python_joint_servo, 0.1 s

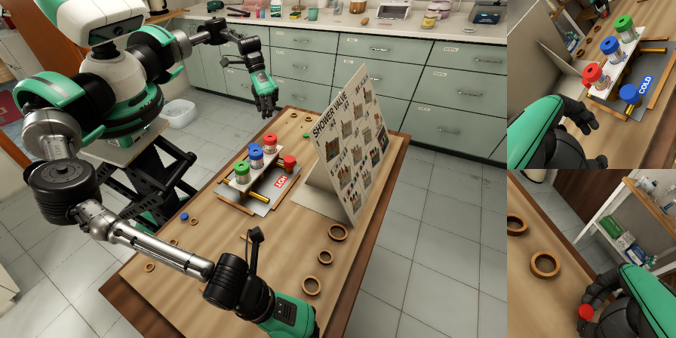R joints 98 42 -106 42 108 -40 -8, 721 -406 33, 0 0 -100, 100 8 0, 19, tips 15 28 125, 24 63 126, 6 61 126, -10 41 66, -22 39 60. L joints 99 74 -85 123 89 -57 4, 469 182 142, 0 0 -100, -70 71 0, 36, tips 15 -21 124, 23 -72 125, 6 -72 125, -10 -40 66, -22 -39 60. Torso joints 201. Base. Camera 738 -545 604, -30 66 -69, 94 34 -8
right.servo_j([1.709, 0.727, -1.858, 0.729, 1.877, -0.700, -0.146])
right.gripper.move(0.019)
right.move_thumb(0.015, 0.028, 0.125)
right.move_index(0.024, 0.063, 0.126)
right.move_middle(0.006, 0.061, 0.126)
right.move_ring(-0.010, 0.041, 0.066)
right.move_little(-0.022, 0.039, 0.060)
left.servo_j([1.730, 1.295, -1.479, 2.150, 1.560, -0.991, 0.075])
left.gripper.move(0.036)
left.move_thumb(0.015, -0.021, 0.124)
left.move_index(0.023, -0.072, 0.125)
left.move_middle(0.006, -0.072, 0.125)
left.move_ring(-0.010, -0.040, 0.066)
left.move_little(-0.022, -0.039, 0.060)
torso.move(0.201)
base.move(0.000, 0.000, 0.000)

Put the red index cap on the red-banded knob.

right.gripper.move(0.004)
right.move_thumb(0.015, 0.036, 0.123)
right.move_index(0.023, 0.057, 0.125)
right.move_middle(0.006, 0.060, 0.125)
right.move_ring(-0.010, 0.041, 0.065)
right.move_little(-0.021, 0.039, 0.059)
left.move_ring(-0.010, -0.040, 0.065)
left.move_little(-0.021, -0.039, 0.060)
